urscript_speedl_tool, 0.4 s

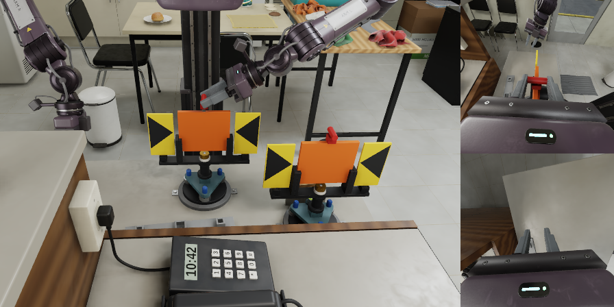R -397 593 788, 2 94 -34, -6 34 94, 28. L -51 442 859, -87 49 -6, -6 1 100, 39. Base. Camera 764, 2 58 81, 100 -3 0

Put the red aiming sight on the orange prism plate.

speedl(in_tool([0.000, 0.000, 0.000, 0.00, 0.00, 0.00]), a=5) # right
rq_move(190) # right
speedl(in_tool([-0.007, 0.002, 0.004, 0.00, 0.00, 0.00]), a=5) # left
rq_move(187) # left
set_base([0.000, 0.000, 0.000])
